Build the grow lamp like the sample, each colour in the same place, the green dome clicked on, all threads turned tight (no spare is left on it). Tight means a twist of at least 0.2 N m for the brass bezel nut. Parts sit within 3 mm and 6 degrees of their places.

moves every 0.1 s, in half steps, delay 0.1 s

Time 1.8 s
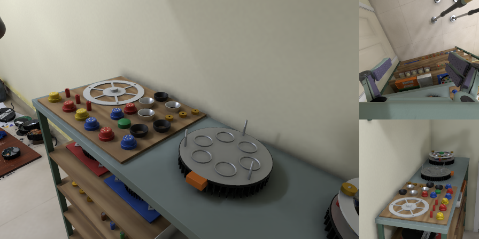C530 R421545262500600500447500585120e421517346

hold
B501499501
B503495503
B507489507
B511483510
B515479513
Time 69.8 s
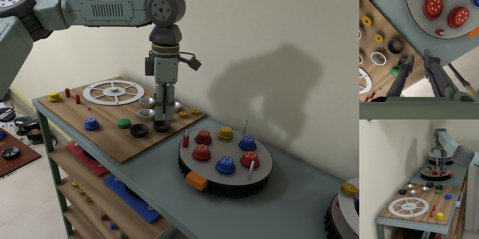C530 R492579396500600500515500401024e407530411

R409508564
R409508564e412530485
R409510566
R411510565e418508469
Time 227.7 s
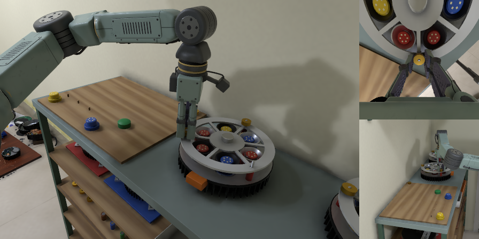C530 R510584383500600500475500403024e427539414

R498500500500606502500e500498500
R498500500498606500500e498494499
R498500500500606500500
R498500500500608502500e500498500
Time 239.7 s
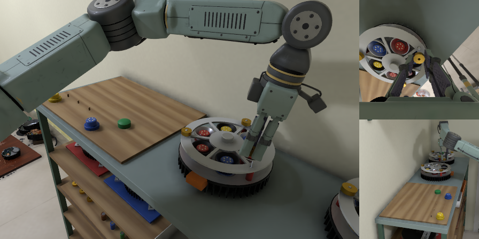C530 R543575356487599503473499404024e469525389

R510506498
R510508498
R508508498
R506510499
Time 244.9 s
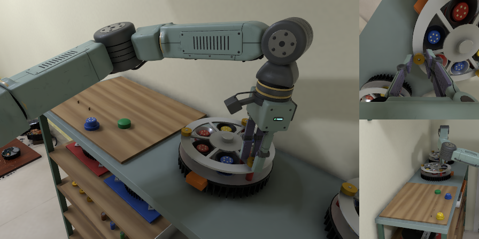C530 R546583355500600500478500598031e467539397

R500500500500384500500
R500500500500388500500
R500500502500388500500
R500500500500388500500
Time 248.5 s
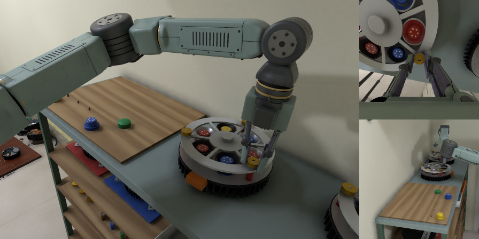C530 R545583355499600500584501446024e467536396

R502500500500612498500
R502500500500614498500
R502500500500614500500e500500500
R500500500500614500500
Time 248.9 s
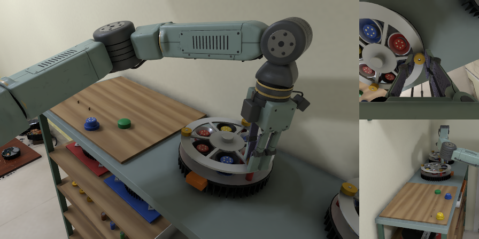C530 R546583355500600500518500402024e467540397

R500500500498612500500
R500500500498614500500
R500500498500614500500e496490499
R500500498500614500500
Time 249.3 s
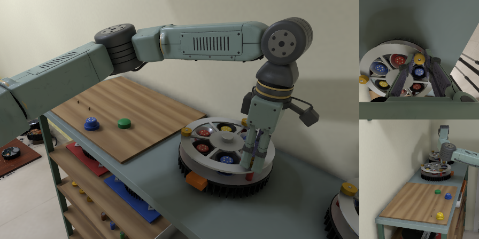C530 R546583355500600500440500420024e468541397

R500500500500614500500
R498500500500612500500e502510501
R498500500500612500500e498488499
R498500500500612500500
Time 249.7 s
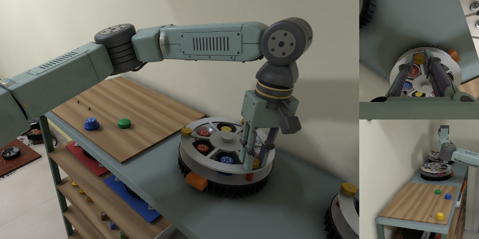C530 R546583355500600500400500491024e468541397

R498500500500614500500e502500500
R498500500500614502500
R498500500500614500500e500490498
R499500502500612500500
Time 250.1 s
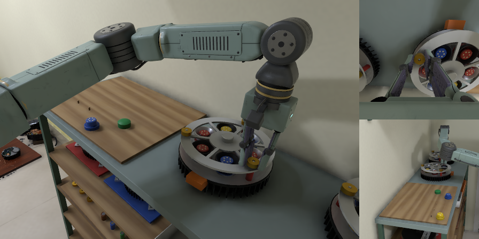C530 R546583355500600500426500567024e468540397

R499500502500612500500
R500500502500612500500
R500500502500600500510
R500500502500520500506
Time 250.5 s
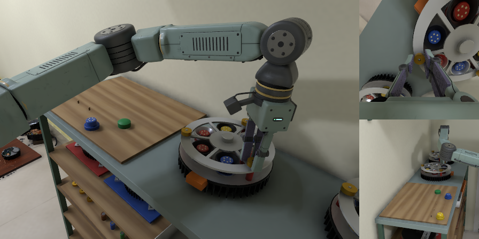C530 R546583355500600500508500600024e468542397

R500500502500436500500
R500500500500394500500
R500500500500386500500
R500500500500388502500
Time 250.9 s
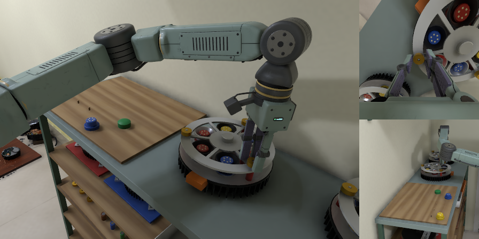C530 R546583355500600500475500597030e467540397

R500500500500388502500
R500500500500386500500e493472496
R500500500500388500500
R500500500500386500500
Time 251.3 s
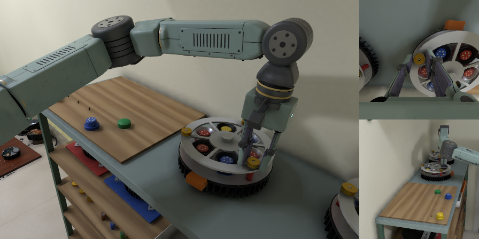C530 R546583355499600500408500539030e466534396

R500500500500386500500
R500500500500388500500
R498500500500386500500
R500500500502388500500e498494499
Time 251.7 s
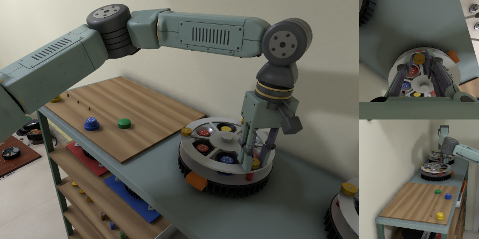C530 R546583355499600500405499468030e465530395

R500500500502388500500
R502500500500388500500e500500500
R500498500500388500500e501508504
R500500500500386500500
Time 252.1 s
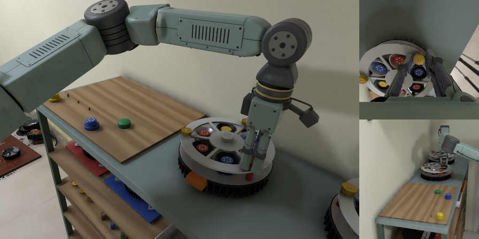C530 R546583355500600500458500409030e465529394

R500500500500386500500e500502500
R500500500500388500500e500506502
R500500500500386500500
R498500500500386500500e500502502
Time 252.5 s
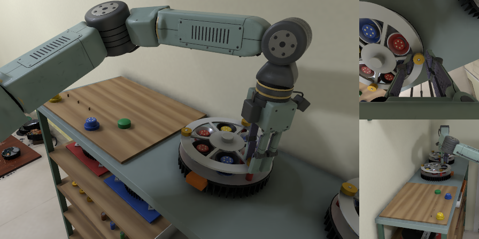C530 R546583355500600500539500408030e465530395

R500500500500386500500e500504502
R500502500500384500500
R500500500500384502500e501500498
R500498500500388500500e502506501
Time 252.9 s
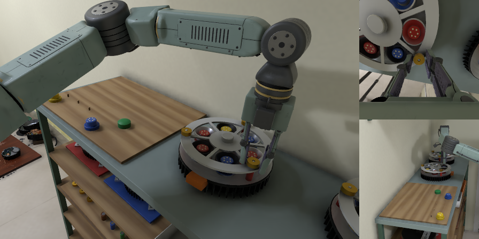C530 R546583355500600500594500467030e464528394

R500500502500388500500
R500500502500388500500
R500500498500394500500
R500500500500432500500
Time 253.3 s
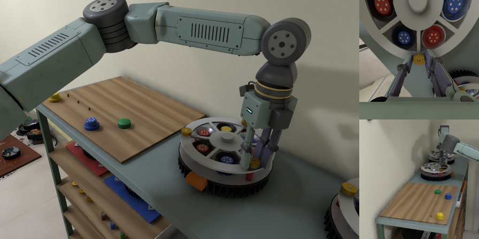C530 R546583355500600500584500555030e464525393

hold
R500500500500496500500
hold
hold
R500500500500546500492
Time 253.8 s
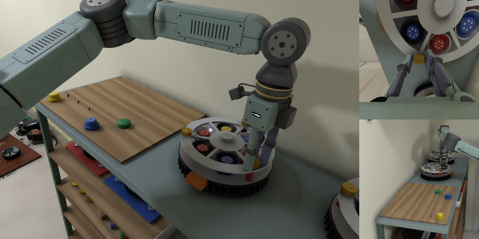C530 R546583355500600500571500571030e463524393

R500500500500592500500
R500500500500612500500
R500500500500614500500
R502500500500612500500e508532508
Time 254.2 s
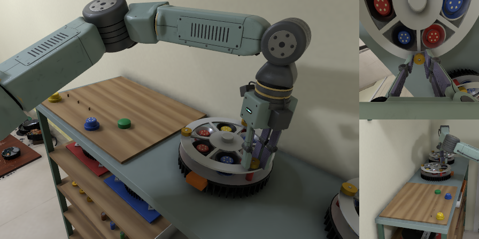C530 R546583355500600500597500525025e464528394

R502500500500616500500
R500500500500616500497
R500500500500614500500
R500500500498614500500
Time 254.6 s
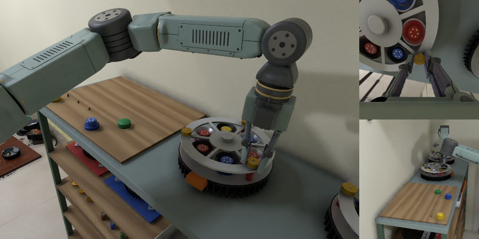C530 R546583355499600500585501447024e466534396

R500500500498614500500
R500500498500614498500
R500500498500612498500
R500500500498614500500
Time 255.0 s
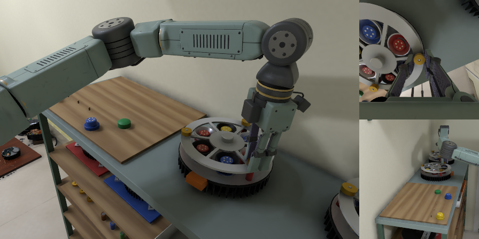C530 R546583355500600500518500402024e467538396

R498500500498612500500e502502500
R498500500500614500500
R498500500500614500500
R498500500500612500500
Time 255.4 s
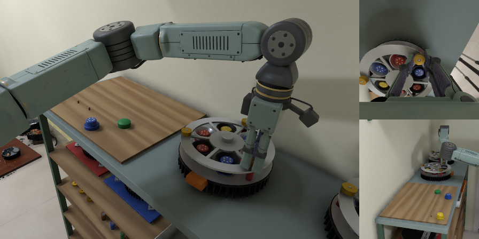C530 R546583355500600500439500420024e467540397

R498500500500614500500e498488499
R499500502500614500500
R499500502500612500500
R499500502500614500500
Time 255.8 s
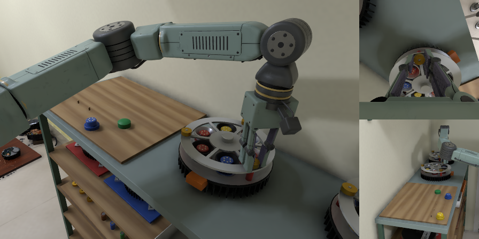C530 R546583355500600500401500490024e467540397

R500500502500614500500e498488499
R500500502502612500500
R500500502502614500500
R500500502500612500500
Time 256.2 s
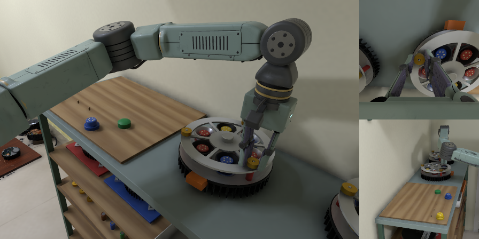C530 R546583355500600500425500567024e467540397

R500500502500612500500e500494498
R500500502500614500500e497482497
R500500502500598500506
R502500501500520500500
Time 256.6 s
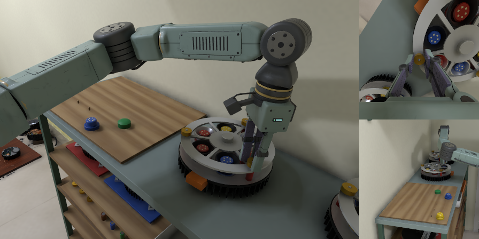C530 R545583355499600500499500600024e467540397

R502500501502438500500
R500500500502396500500
R500500498500386500500
R500500500500388500500
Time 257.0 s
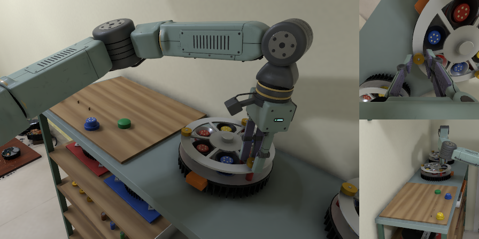C530 R546583355500600500476500597030e467538396

R500500500500384500500
R500500500500386500500
R498500500500386500500
R500500500500388500500
